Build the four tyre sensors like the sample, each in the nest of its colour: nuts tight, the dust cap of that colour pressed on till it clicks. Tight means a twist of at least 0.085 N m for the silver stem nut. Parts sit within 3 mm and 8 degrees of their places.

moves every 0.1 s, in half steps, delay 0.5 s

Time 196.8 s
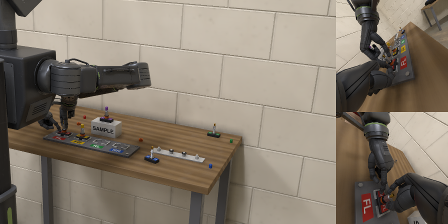C518 R398660685500600500466500594006t504526605i522551606m505538558r492535552l482534547e475593641 L380670689522597501403522495000t528434579i524408602m504466554r492468550l482468546e281600687

R502500499i497491497
Rt510508498
Rt510510497i497489496
Rt509511496i497489495
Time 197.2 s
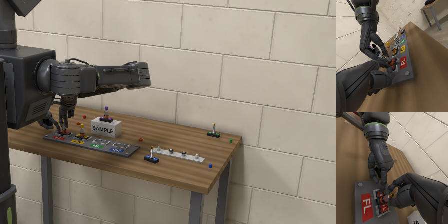C518 R398660685500600500466500594000t504532604i520547605m505538558r492535552l482534547e475593641 L380670689522597501403522495000t528434579i524408602m504466554r492468550l482468546e281600687

Rt509512495i497488494
hold
Ri499487495
Li500508503
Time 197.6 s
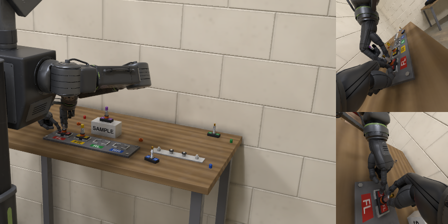C518 R398660685500600500466500594001t508530605i519548606m505538558r492535552l482534547e475593641 L380670689522597501403522495000t528434579i524408602m504466554r492468550l482468546e281600687

Rt502498500i498502500
Rt502495500i499505500
Rt500496500
Rt495498500i504502500
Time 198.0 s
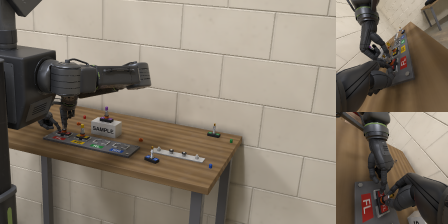C518 R398660685500600500466500594003t512528605i515549605m505538558r492535552l482534547e475593641 L380670689522597501403522495000t528434579i524408602m504466554r492468550l482468546e281600687

Rt490501500i508499500
Rt489505500i510496500
Rt493506500i507494500
Rt500508499i501492499
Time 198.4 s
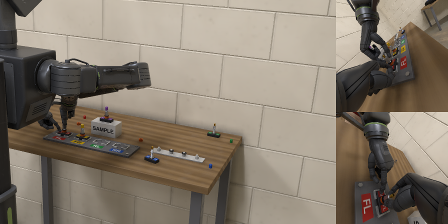C518 R398660685500600500466500594008t513525605i513553605m505538558r492535552l482534547e475593641 L380670689522597501403522495000t528434579i524408602m504466554r492468550l482468546e281599687

Rt507511498i496489497 Li500507502
Rt510513498i494487496
Rt511507499i495491497
hold
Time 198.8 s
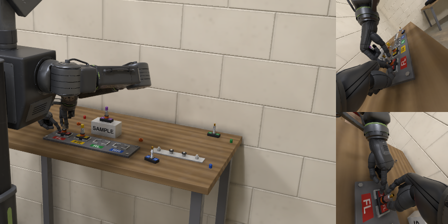C518 R398660685500600500466500594004t502527605i523550606m505538558r492535552l482534547e475593641 L380670689522597501403522495000t528434579i524408602m504466554r492468550l482468546e281600687

Rt511508498
Rt510510497
Rt509511496i497489495
Rt509512495
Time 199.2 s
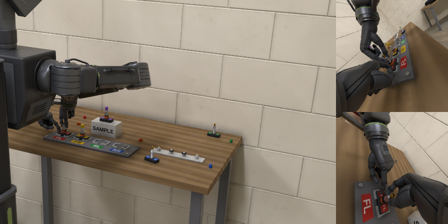C518 R398660685500600500466500594000t505532605i521547606m505538558r492535552l482534547e475593641 L380670689522597501403522495000t528434579i524408602m504466554r492468550l482468546e281600687

Ri497488494
Ri498487495
Rt507514495 Li499507503
Rt502499500i499501500
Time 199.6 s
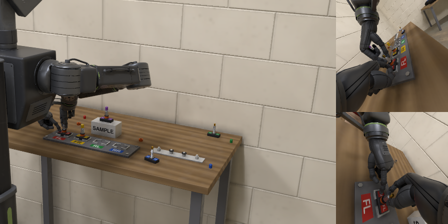C518 R398660685500600500466500594001t508530605i519548606m505538558r492535552l482534547e475593641 L380670689522597501403522495000t528434579i524408602m504466554r492468550l482468546e281600687

Rt501496500i500504500
Rt500496500i499504500 Li500506502
Rt497497500i502503500
Rt492500500i507500500
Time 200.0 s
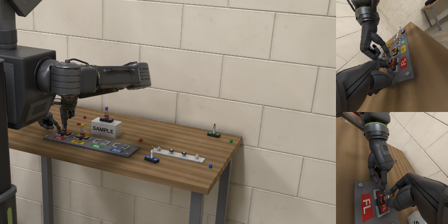C518 R398660685500600500466500594003t512528605i513549606m505538558r492535552l482534547e475593641 L380670689522597501403522495000t528434579i524408602m504466554r492468550l482468546e281600687

Rt489503500i510497500
Rt490505500i509495500
Rt497507499i504493499
Rt505510499i498490498
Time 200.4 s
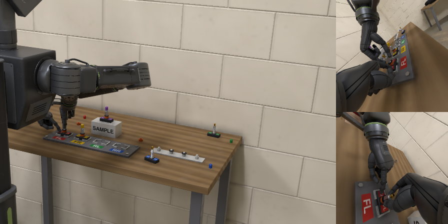C518 R398660685500600500466500594009t513524605i513553606m505538558r492535552l482534547e475593641 L380670689523597501403523495000t528434579i524407602m504466554r492468550l482468546e281599687

Rt510513498i494487496
Rt511508499i494490497 Li500506501
hold
Rt510508498i496491496 Li500507501
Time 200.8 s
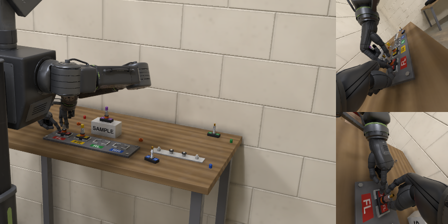C518 R398660685500600500466500594005t502527605i523550606m505538558r492535552l482534547e475593641 L380670689523597501403523495000t528434579i524407602m504466554r492468550l482468546e281599687

hold
Rt509511496 Li499508502
Ri498489495
Rt508513495i497488495
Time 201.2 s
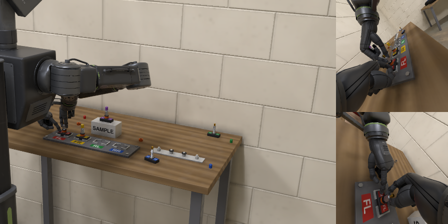C518 R398660685500600500466500594000t506530605i520547606m505538558r492535552l482534547e475593641 L380671689522597501403522495000t528434579i524407601m504466554r492468550l482468546e281600687

R500500497t508513495
Li499507503
Rt502500500i499500500
Rt501497500i500503500
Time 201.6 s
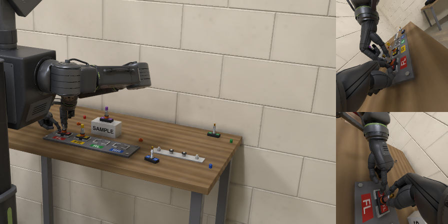C518 R398660685500600500466500594002t509529605i518549606m505538558r492535552l482534547e475593641 L380671689522597501403522495000t528434579i524408601m504466554r492468550l482468546e281600687

Rt501496500i500505500
Rt499497499i501503499 Li500507503
Rt494499500i505501500
Rt490502500i509498500
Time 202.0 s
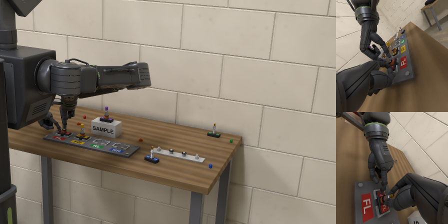C518 R398660685500600500466500594003t513528605i513549606m505538558r492535552l482534547e475593641 L380671689522597501403522495000t528434579i524408601m504466554r492468550l482468546e281600687

Rt489505500i510495500
Rt494506499i506494499
Rt501509499i499492498 Li500506502
Rt508512499i495488497
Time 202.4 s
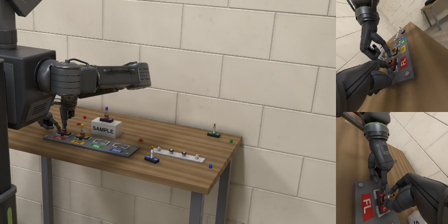C518 R398660685500600500466500594009t512524605i515554605m505538558r492535552l482534547e475593641 L380670689522597501403522495000t528434579i524407602m504466554r492468550l482468546e281599687

Rt510512498i494487496
Rt511507499i496491497
Ri496491496
Rt511508498i496491496
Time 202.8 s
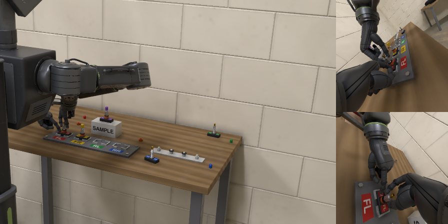C518 R398660685500600500466500594000t503530604i523547605m505538558r492535552l482534547e475593641 L380670689522597501403523495000t528434579i524408602m504466554r492468550l482468546e281599687

Rt510509497
Rt510511496i496489495
hold
Rt509513495i497488495
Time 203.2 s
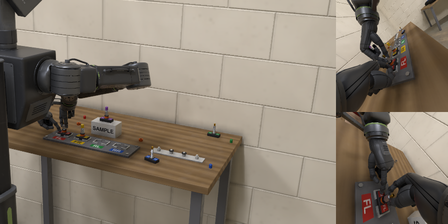C518 R398660685500600500466500594000t506531605i521546606m505538558r492535552l482534547e475593641 L380670689522597501403522495000t528434579i524407602m504466554r492468550l482468546e281599687

hold
hold
Rt502499500i500502500
Rt501496500i499505500 Li500506501
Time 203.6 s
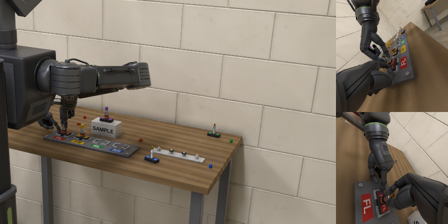C518 R398660685500600500466500594002t508529605i517549606m505538558r492535552l482534547e475593641 L380670689523597501403523495000t528434579i524407602m504466554r492468550l482468546e281599687

Rt500496500
Rt496497500i503502500
Rt491500500i508499500 Li499507502
Rt489504500i511496500 Li499506502
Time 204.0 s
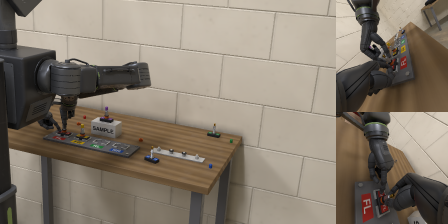C518 R398660685500600500466500594004t513528605i513550606m505538558r492535552l482534547e475593641 L380670689522597501403523495000t528434579i524407602m504466554r492468550l482468546e281599687

Rt492506499i508495499
Rt498508499i502493499
Rt506511499i497490498 Li500506503
Rt510513498i494487496
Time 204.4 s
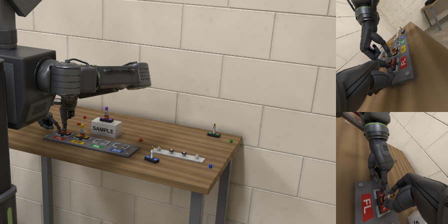C518 R398660685500600500466500594009t510524605i516553606m505538558r492535552l482534547e475593641 L380671689522597501403522495000t528434579i524407601m504466554r492468550l482468546e281600687

Rt511507499i495490497 Li500508503
hold
Rt510508498i496491496
Rt510509497
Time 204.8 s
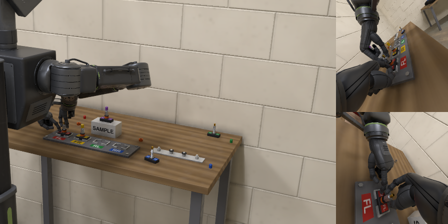C518 R398660685500600500466500594000t504532604i523547605m505538558r492535552l482534547e475593641 L380671689522597501403522495000t528434579i524407601m504466554r492468550l482468546e281600687

Rt510510496
Rt509512496i497489495 Li499507502
Ri497488495
Rt508513495
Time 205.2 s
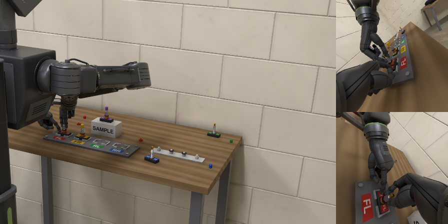C518 R398660685500600500466500594000t506531605i520547606m505538558r492535552l482534547e475593641 L380670689522597501403522495000t528434579i524408602m504466554r492468550l482468546e281599687

hold
Rt502499500i499500500
Rt501497500i499503500
Rt501496500i499505500
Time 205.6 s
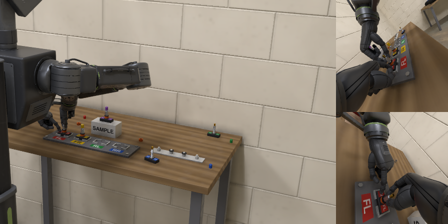C518 R398660685500600500466500594002t510529605i515549606m505538558r492535552l482534547e475593641 L380670689522597501403522495000t528434579i524408602m504466554r492468550l482468546e281600687

Rt499497499i502503499
Rt493499500i506501500
Rt490503500i510497500
Rt489505500i509495500
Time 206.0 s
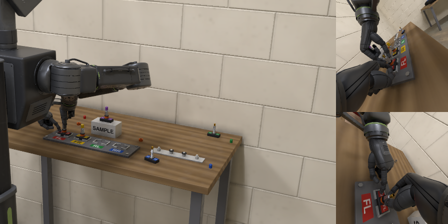C518 R398660685500600500466500594005t513527605i513550606m505538558r492535552l482534547e475593641 L380670689522597501403522495000t528434579i524408602m504466554r492468550l482468546e281600687

Rt495507499i505494499
Rt503509499i499491498
Rt509512498i494488496 Li500507503
Rt510512498i494487496
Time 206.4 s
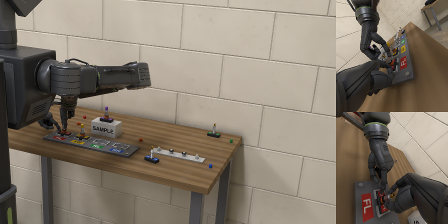C518 R398660685500600500466500594009t507524605i519553606m505538558r492535552l482534547e475593641 L380670689522597501403522495000t528434579i524408602m504466554r492468550l482468546e281600687

Rt510507499i495491497
R502500499t511507499i497491497 Li500507502
Rt511508498i497491496
Rt510510497
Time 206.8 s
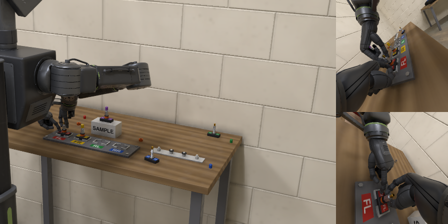C518 R398660685500600500466500594000t504532604i522546605m505538558r492535552l482534547e475593641 L380670689522597501403522495000t528434579i524408602m504466554r492468550l482468546e281600687

Rt510511496i497489495
hold
Rt509513495i497488495
hold
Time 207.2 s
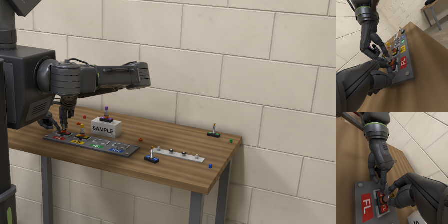C518 R398660685500600500466500594000t506530605i520547606m505538558r492535552l482534547e475593641 L380670689523597501403523495000t528434579i524408602m504466554r492468550l482468546e281599687

hold
Rt502498500i498502500
Rt502495500i499505500
Rt500496500 Li499507502
